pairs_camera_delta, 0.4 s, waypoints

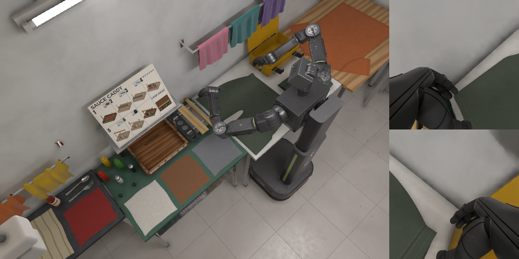R 457 -453 2104, 11 48 87, -57 -69 45, 46, tips 13 10 104, 18 69 106, 3 69 105, -10 69 102, -23 70 92. L 82 -238 2104, 11 48 87, 63 64 -43, 46, tips 13 -11 104, 18 -68 106, 3 -69 105, -10 -69 102, -23 -70 92. Base. Camera 1821, -10 -48 -87

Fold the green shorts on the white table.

R: position x=-8 y=+30 z=+105 rotation rx=-0.5 ry=-2.5 rz=-4.2 thumb thumb_x=+0 thumb_y=+0 thumb_z=+0 index index_x=+0 index_y=+0 index_z=+0 middle middle_x=+0 middle_y=+0 middle_z=+0 ring ring_x=+0 ring_y=-1 ring_z=+0 | L: position x=-19 y=-5 z=+51 rotation rx=+0.1 ry=-0.2 rz=+0.0 thumb thumb_x=+0 thumb_y=+0 thumb_z=+0 index index_x=+0 index_y=+0 index_z=+0 middle middle_x=+0 middle_y=+0 middle_z=+0 ring ring_x=+0 ring_y=+0 ring_z=+0 little little_x=+0 little_y=+0 little_z=+0 | base forward=+0 left=+0 turn_left=+0.0
